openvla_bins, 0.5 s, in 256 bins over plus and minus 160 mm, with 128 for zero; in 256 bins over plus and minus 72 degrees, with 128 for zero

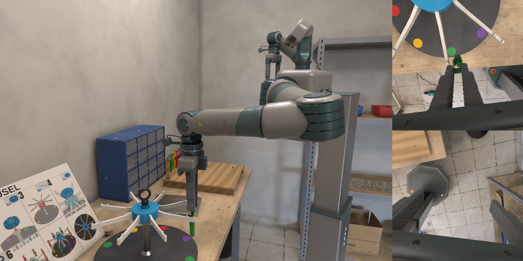R 467 -296 1619, 0 98 19, 63 -15 76, 128. L -11 232 819, 1 98 19, 26 -19 95, 15. Base. Camera 571, 0 -98 -19

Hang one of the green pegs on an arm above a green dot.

128 128 128 128 128 128 255 128 132 128 128 128 128 0 128 128 128
